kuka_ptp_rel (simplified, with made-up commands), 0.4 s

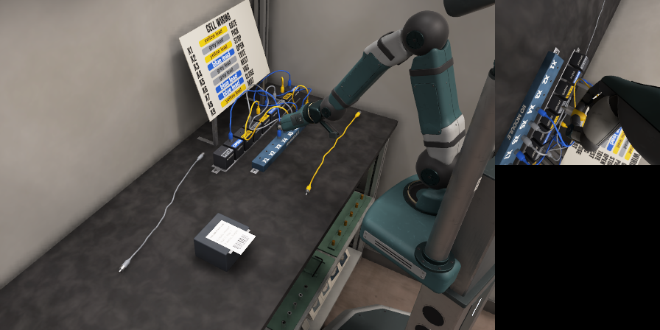R joints -5 15 135 -25 -80, 575 12 163, 65 -54 -54, 50 83 -23, 1, tips 18 35 106, 19 57 107, 7 45 63. Torso joints 659. Base. Camera -303 957 1027, 59 -51 -63, -66 -76 0

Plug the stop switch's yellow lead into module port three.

PTP_REL {A1 0.63, A2 17.32, A3 -8.39, A4 -19.97, A5 6.19}
GRIP(0.3)
